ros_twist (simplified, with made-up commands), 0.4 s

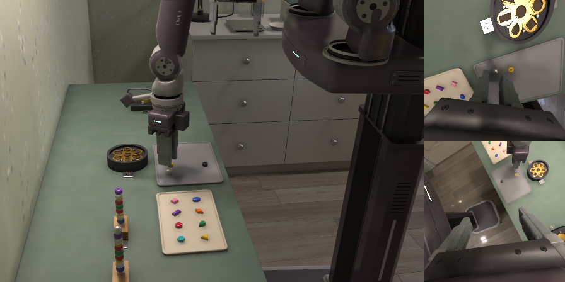R 279 -47 291, 6 43 -90, 98 -21 -4, 94. L 440 159 53, 0 0 -100, -40 -92 0, 23. Base. Camera 423 1107 582, -8 -89 -46, -100 7 3

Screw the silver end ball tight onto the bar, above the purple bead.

right_twist: {linear: {x: 0.002, y: 0.000, z: -0.001}, angular: {x: 0.00, y: 0.00, z: 0.00}}
right_gripper: {position: 0.094}
left_twist: {linear: {x: -0.001, y: -0.005, z: -0.023}, angular: {x: 0.00, y: 0.00, z: 0.00}}
left_gripper: {position: 0.023}
cmd_vel: {linear: {x: 0.000, y: 0.000}, angular: {z: 0.000}}
